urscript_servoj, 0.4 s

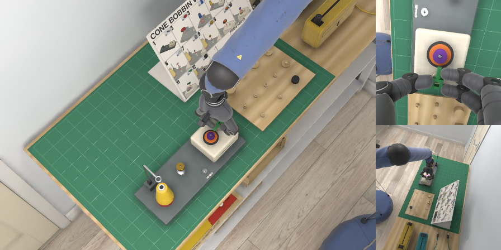R joints 120 19 -141 100 -47 24 -171, 784 -135 949, -6 0 -100, 92 -38 -5, 12, tips 0 -20 159, 15 13 160, -15 15 160. Torso joints 716. Base. Camera 603 506 2366, 18 -39 -90, -95 -30 -6
servoj([2.0911, 0.3236, -2.4573, 1.7455, -0.8235, 0.4226, -2.9856])
rq_move(235)
set_thumb([0.000, -0.020, 0.159])
set_index([0.015, 0.013, 0.160])
set_middle([-0.015, 0.015, 0.160])
set_torso([0.716])
set_base([0.000, 0.000, 0.0000])

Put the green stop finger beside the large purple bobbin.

servoj([2.0919, 0.3253, -2.4609, 1.7505, -0.8151, 0.4144, -2.9859])
rq_move(255)
set_thumb([0.000, -0.015, 0.156])
set_index([0.015, 0.010, 0.159])
set_middle([-0.015, 0.011, 0.158])
set_base([0.000, 0.000, 0.0004])
